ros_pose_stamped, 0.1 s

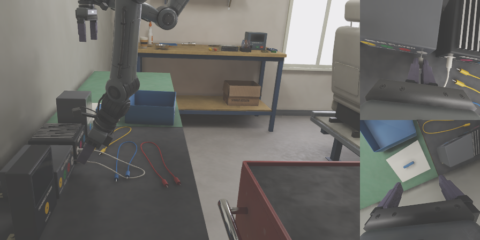R 512 2 373, 0 0 -100, 0 100 0, 94. L 313 473 51, 49 14 -86, 27 -96 0, 12. Base. Camera -148 1302 511, 17 -93 -33, -98 -20 4
right_pose: {position: {x: 0.5119, y: 0.0021, z: 0.3733}, orientation: {x: 0.000, y: -1.000, z: 0.001, w: 0.002}}
right_gripper: {position: 0.0940}
left_pose: {position: {x: 0.3126, y: 0.4727, z: 0.0512}, orientation: {x: -0.955, y: -0.128, z: -0.264, w: 0.037}}
left_gripper: {position: 0.0115}
base: {forward: 0.0000, left: 0.0000, turn_left: 0.000}

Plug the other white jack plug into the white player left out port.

right_pose: {position: {x: 0.5153, y: 0.0031, z: 0.3752}, orientation: {x: 0.000, y: -1.000, z: 0.000, w: 0.000}}
left_pose: {position: {x: 0.3429, y: 0.4810, z: 0.0591}, orientation: {x: -0.947, y: -0.132, z: -0.290, w: 0.042}}
left_gripper: {position: 0.0005}
base: {forward: 0.0001, left: 0.0000, turn_left: 0.000}
